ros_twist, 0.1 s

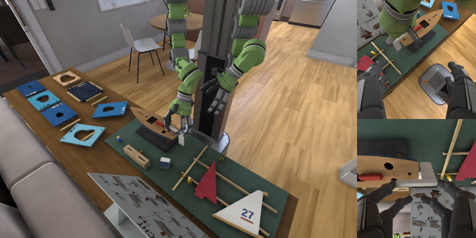R 496 118 890, 42 -1 -91, 1 100 0, 81, tips 18 -48 146, 18 49 146, -18 17 143, -18 -17 143. L 322 180 984, 37 -41 -83, -71 -70 4, 126, tips 18 74 147, 18 -74 147, -18 -74 147, -18 74 147. Base. Camera 878 447 1452, -56 -45 -70, -62 79 -1

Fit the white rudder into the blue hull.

right_twist: {linear: {x: -0.005, y: -0.006, z: -0.024}, angular: {x: 0.00, y: 0.00, z: 0.00}}
right_gripper: {position: 0.066}
right_thumb: {thumb_x: 0.000, thumb_y: 0.000, thumb_z: 0.000}
right_index: {index_x: 0.000, index_y: 0.000, index_z: 0.000}
right_middle: {middle_x: 0.000, middle_y: 0.000, middle_z: 0.000}
right_ring: {ring_x: 0.000, ring_y: 0.000, ring_z: 0.000}
left_twist: {linear: {x: 0.000, y: 0.000, z: 0.000}, angular: {x: 0.00, y: 0.00, z: 0.00}}
left_gripper: {position: 0.126}
left_thumb: {thumb_x: 0.000, thumb_y: 0.000, thumb_z: 0.000}
left_index: {index_x: 0.000, index_y: 0.000, index_z: 0.000}
left_middle: {middle_x: 0.000, middle_y: 0.000, middle_z: 0.000}
left_ring: {ring_x: 0.000, ring_y: 0.000, ring_z: 0.000}
cmd_vel: {linear: {x: 0.000, y: 0.000}, angular: {z: 0.00}}
